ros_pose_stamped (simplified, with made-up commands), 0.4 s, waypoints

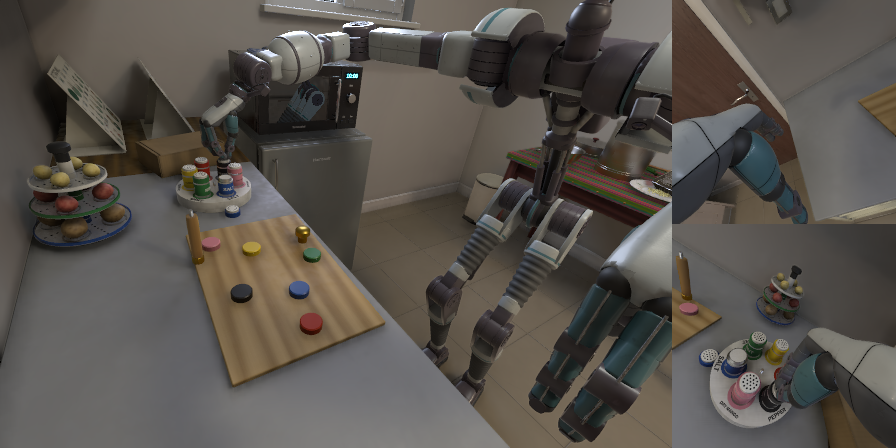R 681 -623 933, -2 6 -100, 99 -13 -3, 0, tips 19 47 154, 30 61 153, 6 62 152. L 719 321 1079, 0 0 -100, -100 0 0, 119, tips 22 14 152, 30 -130 154, 6 -130 154. Base. Camera 1030 312 1311, -56 -63 -53, -78 61 10
right_pose: {position: {x: 0.6814, y: -0.6229, z: 0.9333}, orientation: {x: -0.751, y: -0.659, z: -0.014, w: 0.030}}
right_gripper: {position: 0.0000}
right_thumb: {thumb_x: 0.0190, thumb_y: 0.0468, thumb_z: 0.1540}
right_index: {index_x: 0.0297, index_y: 0.0606, index_z: 0.1530}
right_middle: {middle_x: 0.0064, middle_y: 0.0623, middle_z: 0.1522}
left_pose: {position: {x: 0.7185, y: 0.3205, z: 1.0793}, orientation: {x: 0.707, y: -0.707, z: 0.001, w: 0.000}}
left_gripper: {position: 0.1190}
left_thumb: {thumb_x: 0.0216, thumb_y: 0.0135, thumb_z: 0.1519}
left_index: {index_x: 0.0299, index_y: -0.1297, index_z: 0.1536}
left_middle: {middle_x: 0.0058, middle_y: -0.1302, middle_z: 0.1545}
base: {forward: 0.0000, left: 0.0000, turn_left: 0.000}

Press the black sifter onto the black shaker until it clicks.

right_pose: {position: {x: 0.6788, y: -0.6212, z: 0.9373}, orientation: {x: -0.751, y: -0.659, z: -0.008, w: 0.038}}
right_thumb: {thumb_x: 0.0215, thumb_y: 0.0533, thumb_z: 0.1523}
right_index: {index_x: 0.0293, index_y: 0.0633, index_z: 0.1536}
right_middle: {middle_x: 0.0063, middle_y: 0.0645, middle_z: 0.1539}
left_pose: {position: {x: 0.7213, y: 0.3182, z: 1.0788}, orientation: {x: 0.707, y: -0.707, z: 0.000, w: 0.000}}
base: {forward: 0.0001, left: 0.0000, turn_left: 0.000}
